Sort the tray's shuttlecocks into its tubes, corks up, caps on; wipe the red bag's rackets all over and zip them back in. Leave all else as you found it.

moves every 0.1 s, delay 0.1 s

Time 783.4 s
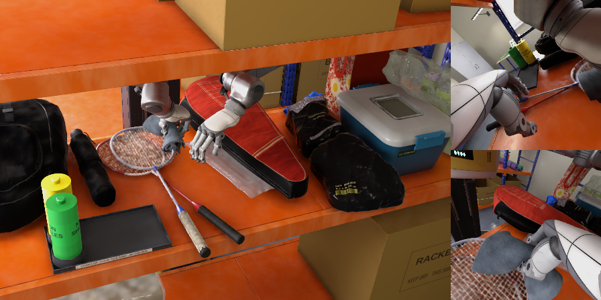C534 R468746641483596520577500564012t515528635i526555636m507557638r488553631e376680628 L496737598482598488570521568061t512489634i525410636m507414636r489414631e569682695

Rt507552476 L479508479496513502500t501495500i500505500m500505500r500505500
Rt507552476 L473510486497509501500t501496500i500505500m500506500r500505500
Rt507552476 L469510492t501496500i500505500m500506500r500505500e472510484
Rt507552476 L468510496t501496500i500506500m500506500r500505500e477504488
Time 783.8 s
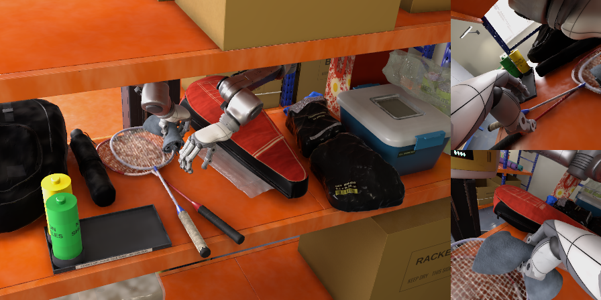C534 R468746641483596520577500564012t515528635i526555636m507557638r488553631e376680628 L487741589476596487581527552049t513484634i525415636m507421636r489421631e556694687

Rt507552476 L468510498t501496500i500506500m500506500r500505500
Rt507552476 L473513499t501496500i500506500m500506500r500505500
Rt507552476 L480515500t501496500i500506500m500506500r500505500
Rt507552476 L488518501t501496501i500506500m500506500r500505500
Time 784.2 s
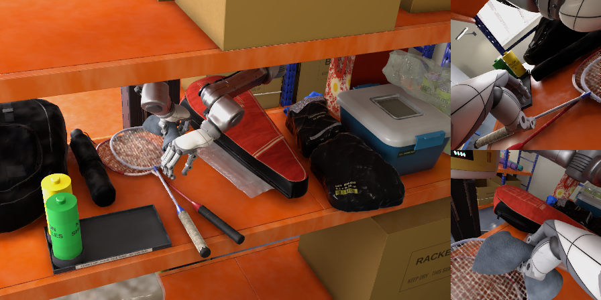C534 R468746641483596520577500564012t515528635i526555636m507557638r488553631e376680628 L474746587476596487581527552037t514479634i525423636m507428636r489427631e548695683

Rt507552476 L494518502t501496501i500506500m500506500r500505500
Rt507552476 L499518502t501495500i500506500m500506500r500505500
Rt507552476 L500518502t501493500i500506500m500506500r500505500
Rt507552476 L500518502t501493500i500507500m500506500r500505500
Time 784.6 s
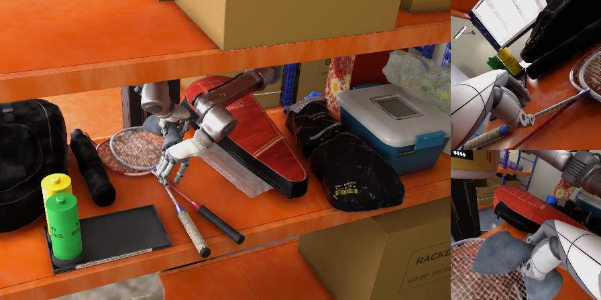C534 R468746641483596520577500564012t515528635i526555636m507557638r488553631e376680628 L471755587476596487581527552025t514474635i525430636m507436636r489433631e545700682

Rt507552476 L500516503t501494500i500507500m500506500r500505500e493511498
Rt507552476 L501512503t501494500i500507500m500506500r500505500e495507499
Rt507552476 Lt501495500i500507499r500505500
Rt507552476 Lt501495500i500507499m500501499r500505500
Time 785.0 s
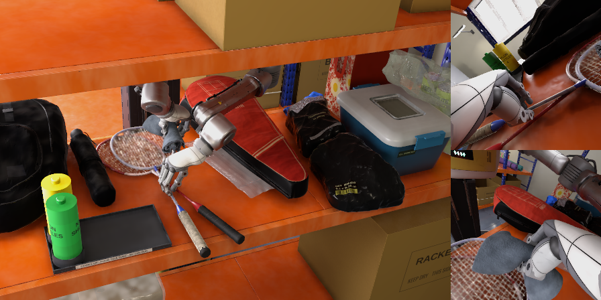C534 R468746641483596520577500564012t515528635i526555636m507557638r488553631e376680628 L471761587475596487581528552008t516465634i525438636m507442636r489440631e543704682

Rt507552476 Lt501491497i499506498m500505497r500506500
Rt507552476 Lt503474489i497513494m499510494r500504498
Rt507552476 Lt505461479i495520489m499515492r500507497
Rt507552476 Lt505458477i496521489m498516492r500508496
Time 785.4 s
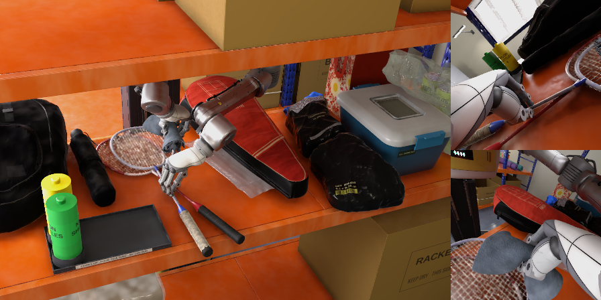C534 R468746641483596520577500564012t515528635i526555636m507557638r488553631e376680628 L471762587476596487581528552002t517462634i525445635m507443636r489443632e543704682

Rt507552476 Lt505459478i495521489m497517492r500507497
Rt507552476 Lt505462480i495520490r500507497
Rt507552476 Lt503471485i497517491m496513493r500505498
Rt507552476 Lt502476489i496515493m499512494
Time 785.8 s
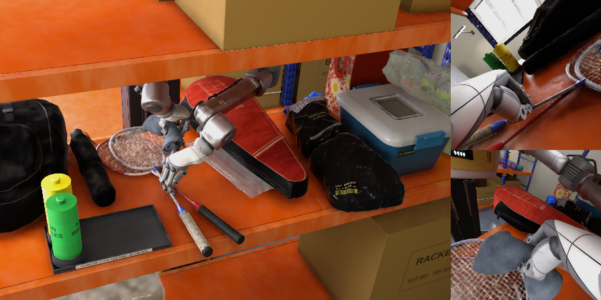C534 R468746641483596520577500564012t515528635i526555636m507557638r488553631e376680628 L471761587476596486581528552000t518453631i525447634m507445636r489449629e544704682

Rt507552476 Lt502479491i497514494m500512495r500499501
Rt507552476 Lt502478490i496515493m501512494
R501499500t507552476 Lt501483493i494509496m499510496
Rt507552476 Lt500488495i494505497m500508496r500499501
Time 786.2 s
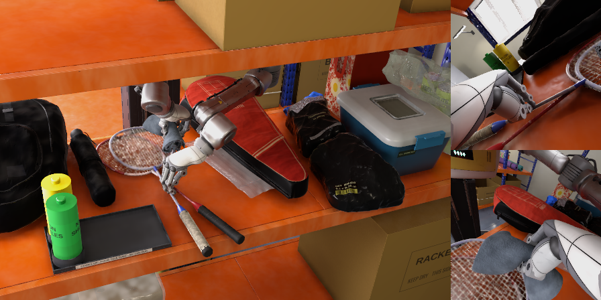C534 R468746641483596520577500564012t515528635i526555636m507557638r488553631e376680628 L471760587476596486581528552000t518453632i529449634m506445636r489449630e543704682

Rt507552476 Lt500494498i496503499m499507497
Rt507552476 Lt499499500i498503499m499505498r500498501
Rt507552476 Lt499500500r500499500
R500502501t507552476 Lt499500500
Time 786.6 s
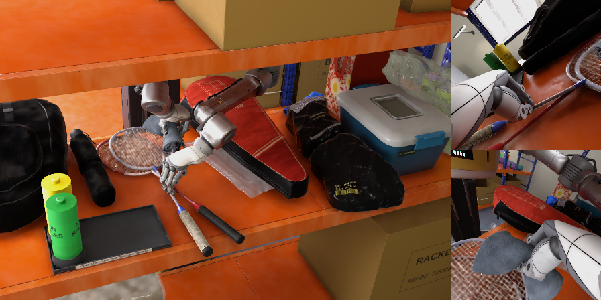C534 R468746641483596520577500564012t515528635i526555636m507557638r488553631e376680627 L471760587476596486581528552000t518454632i525445635m506445636r489448631e543704682

R499511501500500500500t507552476e503503499 Lt499499500m500504498
R498521500t507552476
R497526499500500500500t507552476 Lr500499500
R496524495499500499500t507552476
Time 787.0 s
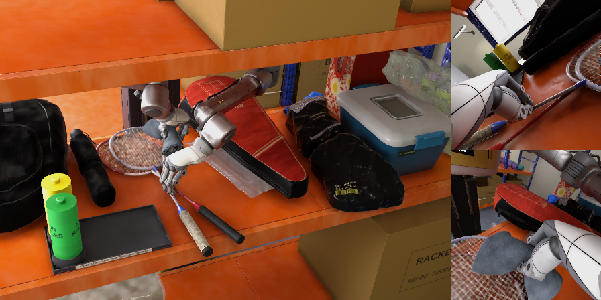C534 R468751641483596521577500564012t515528635i526555636m507557638r488553631e377682627 L471760587476596486581528552000t518455632i525445635m507445636r489447631e543704682

R494515483497502498500t507552476
R492507471496505497500t507552476
R486503462496506497500t507552476
R479502461496505497500t507552476e484499505
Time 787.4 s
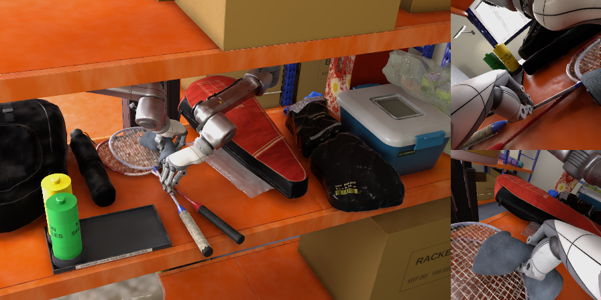C534 R465758634486597518578500563012t515528635i526555636m507557638r488553631e374686628 L471760587476596486581528552000t518455632i525445635m507445636r489446631e544704682

R470501465497504498500t507552476e480495507
R463502473t507552476
R457503484500500502500t507552476
R454504494502498503500t507552476
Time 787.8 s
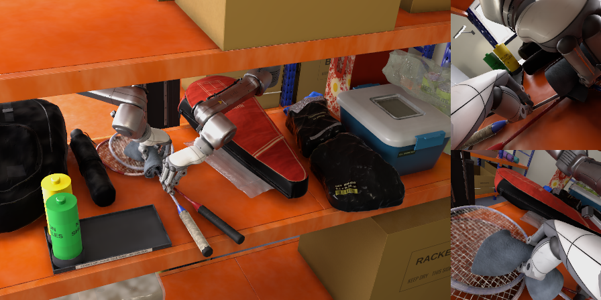C534 R453758620490598515581499559012t515528635i526555636m507557638r488553631e365685631 L471760587475596486581528552000t518454632i525445636m507445636r489446631e543704682

R454503506504496504500t507552476
R456502516505495505500t507552476
R461502526506493506500t507552476e483493510
R465501533506492507500t507552476
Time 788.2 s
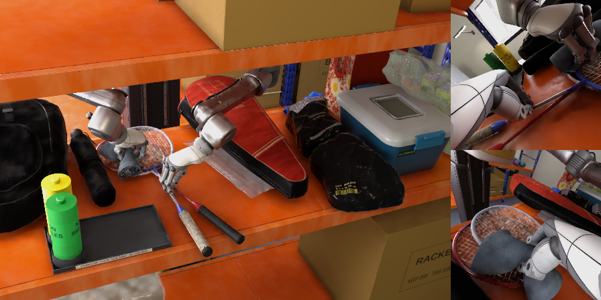C534 R434759622485597518577500564012t515528635i526555636m507557638r488553631e355683637 L471760587475596486581528552000t518454632i525445636m507445636r489446631e543704682

R470501538507492508500t507552476
R475501542507492508500t507552476
R482501546507492508500t507552476
R488501548507491508500t507552475e501501499
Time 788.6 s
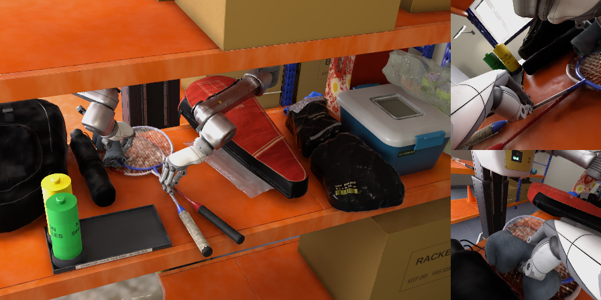C534 R422759637474594524570501572012t515528635i526555636m507556638r488552630e349680641 L471760587475596486581528552000t518454632i525445636m507445636r489446631e543704682

R497500550507491507500t507552475e509503494
R505500550506492507500t507552475r501498499e513506491
R514500548505493506500t507552475e520510487
R522500544505494505500t507552476e527512483
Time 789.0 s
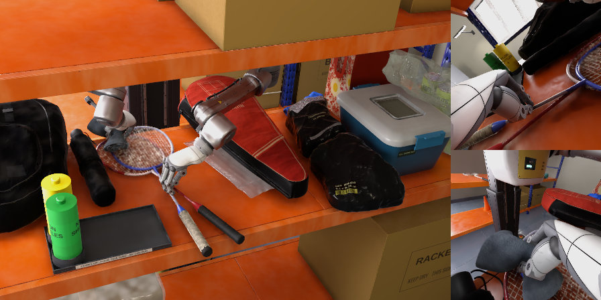C534 R420758656463588528562501578012t515528635i526555636m507555637r489550629e349680641 L471760587475596486581528552000t518454632i525445636m507445636r489446631e543704682

R531500538t507552476e535515480
R539500529t507552476e538516480
R544500518501500499500t507552476e540514481
R547499507499502497500t507552476
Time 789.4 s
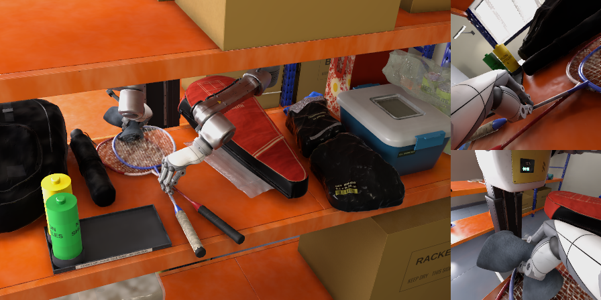C534 R432758671458586529559501581012t515527635i526555636m507555637r489549628e361684634 L470760587475596486581528552000t518454632i525444636m507444636r489446631e543704682

R547500495498504495500t507552476
R544500485497505494500t507552475
R539499476496506493500t507552475
R535498470495507493500t507552475e514501495
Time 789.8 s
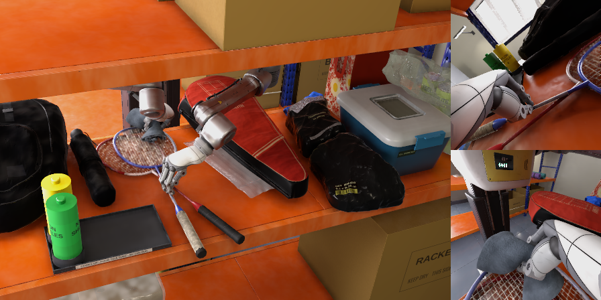C534 R451758668464589528564501577012t515528635i526555636m507556638r489552630e373688628 L471760587475596486581528552000t518454633i525444636m507444636r489446631e543704682

R529499465495507493500t507552475e509500497
R524499461494507493500t507552476e505500498
R517499458494508493500t507552476e500500499
R511500456493508494500t507552476e496501501
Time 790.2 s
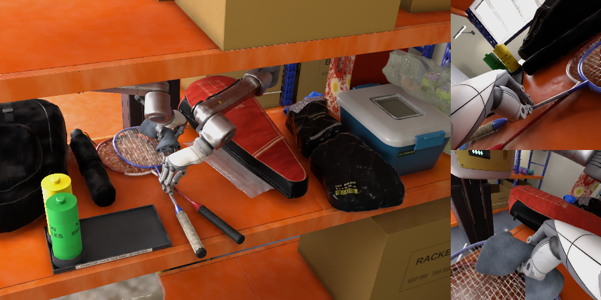C534 R464758652476594524571500570012t515528635i526555636m507556638r489553631e377688627 L471760587475596486581528552000t518454633i525444636m507444636r489446631e543704682

R503500455493508494500t507552476e492499501
R494500454494507495500t507552476
R484501457495506496500t507552475
R479501462495505497500t507552475
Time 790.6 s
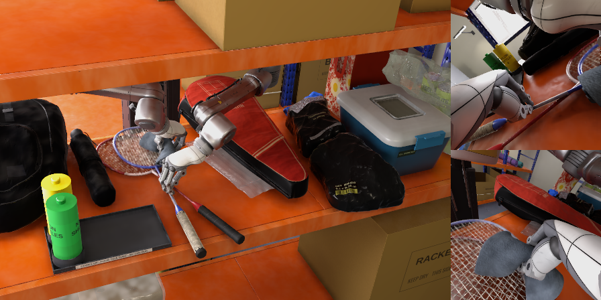C534 R465758633486597518578500562012t515528635i526555636m507557638r489554631e374687628 L471760587475596486581528552000t518454633i525444636m507444636r489446631e543704682

R479501470496504498500t507552475
R482501480498503499500t507552476
R490502490t507552476
Rt507552475
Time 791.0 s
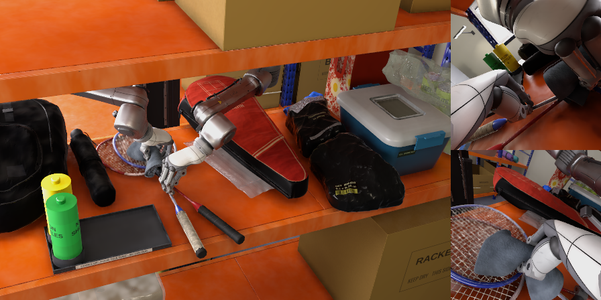C534 R456758620490598514581499559012t515528635i526555636m507557638r489554631e367687631 L471760587475596486581528552000t518454633i525444636m507444636r489446631e543704682

R500503500t507552475
Rt507552475
Rt507552476
Rt507552476
Rt507552475
Rt507552475
R497503500t507552476
R486503499500501501500t507552476
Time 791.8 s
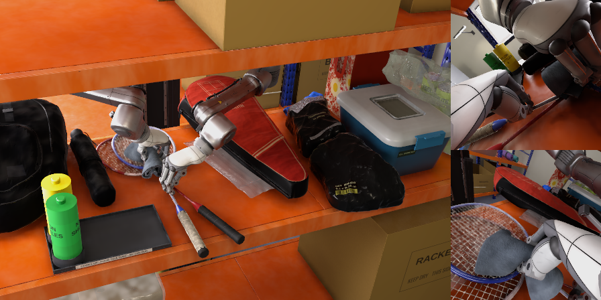C534 R455758619490599514581500559012t515528635i526555636m508557638r489554631e366687631 L471760587475596486581528552000t518454633i525444636m507445636r489446631e543704682

R473504500501501502500t507552475e485496506
R463503504503500503500t507552475e480494509
R458502509504499504500t507552475e477495511
R457501517505497505500t507552475e477495512
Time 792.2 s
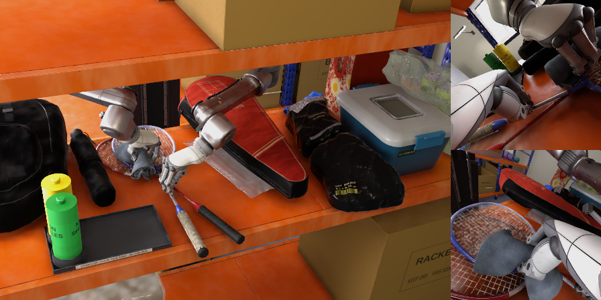C534 R445758619489598516581500559012t515528635i527555636m507557638r489554631e360685634 L471760587475596486581528552000t518454632i525444636m507445636r489446631e543704682

R460501524505494505500t507552475e482494510
R466500530506493506500t507552475e484494510
R472500536507493507500t507552476e489497507
R477501541507493507500t507552476e493496505
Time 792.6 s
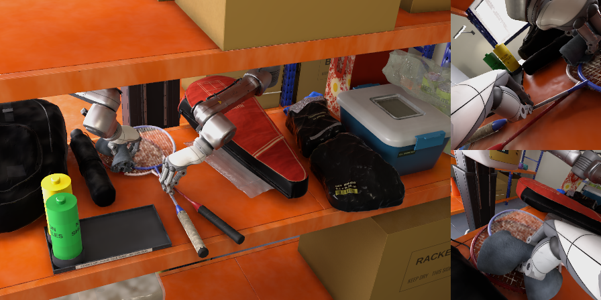C534 R428759629481596522576500565012t515528635i526555636m507556638r489553631e351682640 L471760587475596486581528552000t518454632i525444636m507445636r489446631e543704682

R483500543506492507500t507552476e496499503
R489499545506492507500t507552476e500502500
R495500547507492507500t507552475e506503496
R503500547506492506500t507552475e512506492
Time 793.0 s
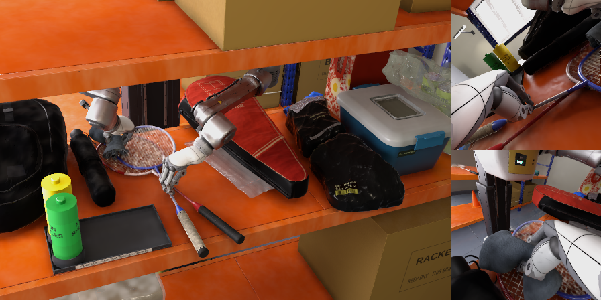C534 R421758647470591527569501573012t515528635i526555636m507556638r489552630e347681642 L471760587475596486581528552000t518454632i525444636m507445636r489446631e543704682

R511500546505493506500t507552475
R520500543505494505500t507552475
R528500538504496503500t507552475
R536501530t507552475
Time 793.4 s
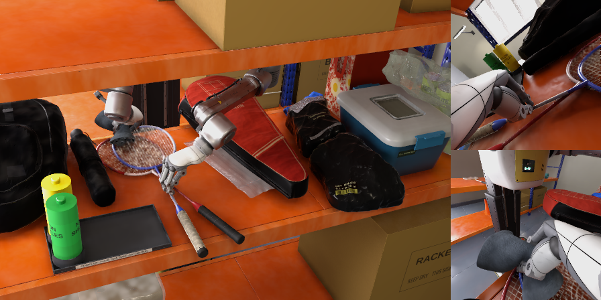C534 R425758665460587530562501578012t515528635i526555636m507555637r489550629e353683639 L471760587475596486581528552000t518454632i525444636m507444636r489446631e544704682

R542501521501499500500t507552475
R546501509500501498500t507552476e539512483
R547501498499503496500t507552476
R545501488497504495500t507552475
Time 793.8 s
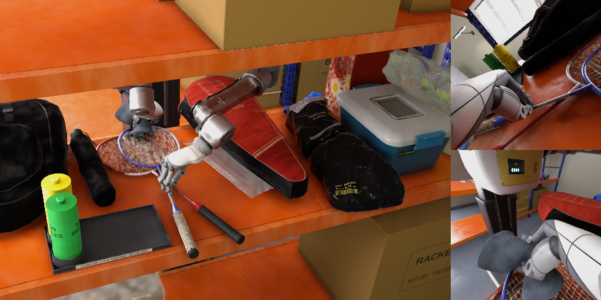C534 R441758673459586531562501579012t515528635i526555636m507555637r489551629e367688631 L470760587475596486581528551000t518455633i525445636m507444636r489446631e543704682

R541500480496505494500t507552475
R536499472495506493500t507552475
R531499466495507493500t507552475e510499497
R526499462494508493500t507552475
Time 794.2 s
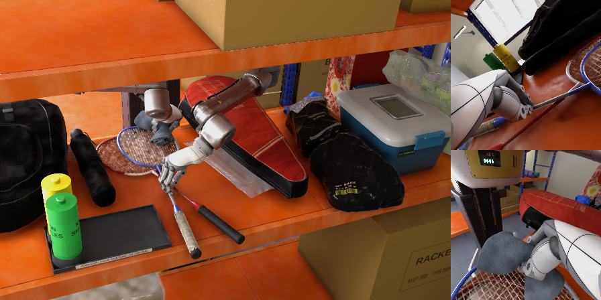C534 R458758665468590528568501573012t515528635i526555636m507556638r489552630e376691627 L470760587475596486581528552000t518455633i525445636m507444636r489446631e543704682

R521499459494508493500t507552476
R514499457493508493500t507552476
R508499455493508494500t507552476
R500500454493508495500t507552475
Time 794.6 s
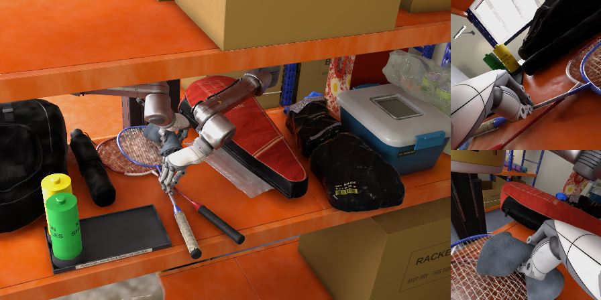C534 R467758647480595523576500565012t515528635i526555636m507556638r489554631e377690627 L470760587475596486581528552000t518455633i525445636m507444636r489446631e543704682

R493500455494507495500t507552475e487496503
R483500458495506496500t507552475
R475500463496505497500t507552475
R467501471497503499500t507552475
